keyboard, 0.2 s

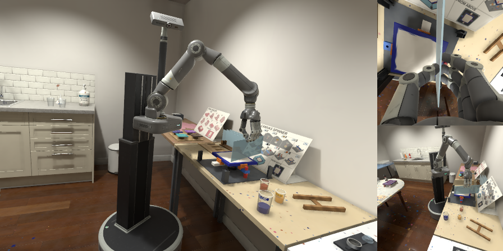R 390 289 1214, 10 99 -10, 63 -14 -76, 0, tips 0 -12 176, 30 10 178, 0 10 178, -30 10 178. Base. Camera 516, 2 20 98, 99 -10 0

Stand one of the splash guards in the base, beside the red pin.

> f1 s53 e8
